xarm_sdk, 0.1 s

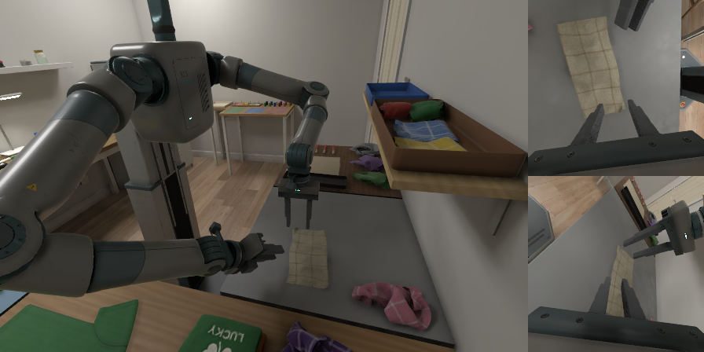R 439 -226 825, 41 72 -56, 70 15 70, 25. L 481 -63 815, -1 1 -100, -100 -4 1, 56. Camera 591 -769 1377, -27 85 -46, 96 28 -5
right.set_servo_cartesian([439.4, -226.0, 824.8, 128.6, -26.1, 130.9])
right.set_gripper_position(164)
left.set_servo_cartesian([480.8, -62.8, 815.0, 179.7, 0.3, -87.8])
left.set_gripper_position(374)

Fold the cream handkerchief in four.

right.set_servo_cartesian([422.0, -220.5, 824.2, 125.0, -23.9, 132.0])
left.set_servo_cartesian([481.6, -64.8, 816.4, 179.7, 0.3, -87.3])
